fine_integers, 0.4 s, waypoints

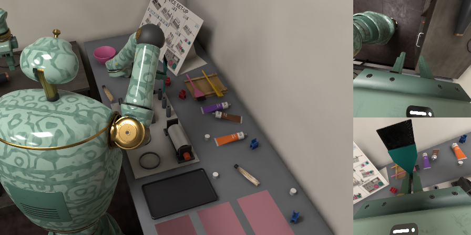R 522 -248 184, 44 -79 -44, -89 -44 -11, 7. L 383 333 263, 0 0 -100, 87 48 0, 36. Base. Camera -681 -527 1160, 70 13 -70, 19 -98 0
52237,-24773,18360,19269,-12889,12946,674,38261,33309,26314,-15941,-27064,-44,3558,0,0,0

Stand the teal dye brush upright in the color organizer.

52152,-24165,17485,19662,-11344,12723,47,38299,33308,26300,-15943,-27067,-39,3558,9,-2,0
